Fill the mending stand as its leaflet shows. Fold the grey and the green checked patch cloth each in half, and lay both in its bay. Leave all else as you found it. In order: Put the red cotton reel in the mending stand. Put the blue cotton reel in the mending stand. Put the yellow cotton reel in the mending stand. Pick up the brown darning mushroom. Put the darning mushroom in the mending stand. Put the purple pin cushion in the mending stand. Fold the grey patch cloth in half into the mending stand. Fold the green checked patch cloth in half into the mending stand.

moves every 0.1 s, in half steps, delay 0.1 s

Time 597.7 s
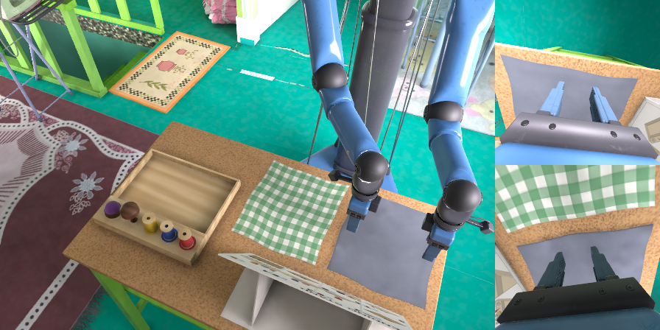C550 R567755408499600499545501589050e552686486 L613755385499600500455499411049e629702463

R500536502 L502536502
R500522502500500500478 L500520500500500500479
R502510500 L498510500
R502504498500500500490 L498502502498500500460
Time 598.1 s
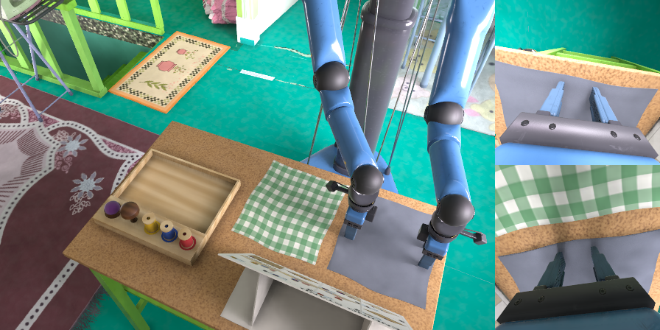C550 R567762409500600500545500589050e552684485 L613762385500600501455501411049e629702463

R502504498500500500490
R502504498500500500490 L498502502500500500490
R502504498500500500490 L498502502502500500491
R502504498500500500490 L498504500500500500495
